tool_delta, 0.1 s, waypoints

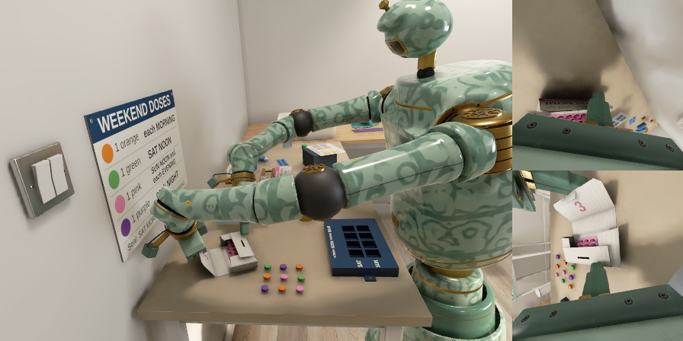R -65 435 750, -2 81 -59, -35 54 76, 0. L -190 446 687, -2 85 53, -47 -48 74, 0. Base. Camera 1283, -3 34 94, 100 8 0

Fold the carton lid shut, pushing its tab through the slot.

R502503504499500500500 L496488521502495500501 B500501501
